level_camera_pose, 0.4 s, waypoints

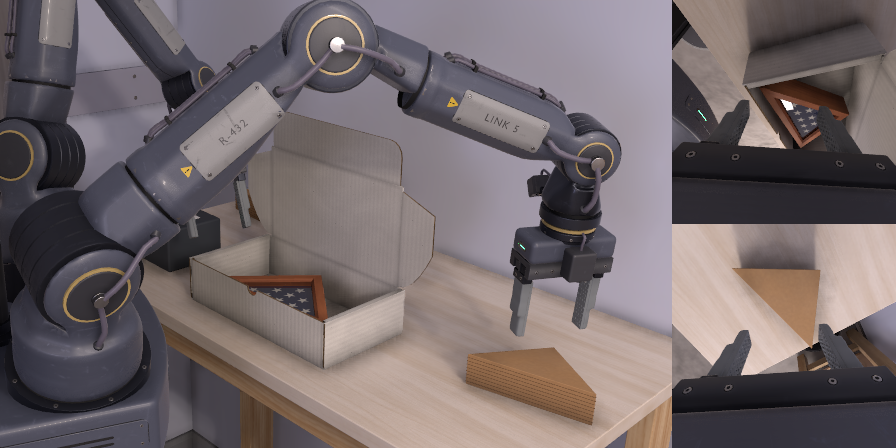R 274 476 966, -4 100 8, 95 1 30, 76. L -171 480 1285, 23 90 -37, 90 -6 43, 76. Base. Camera 598, 1 35 94, 100 -2 0
R568619492496600508595501530076 L457620571523590463590494543076 B500500500

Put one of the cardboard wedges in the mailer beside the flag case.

R573623494500600500587500549076 L454618575518591462597489521076
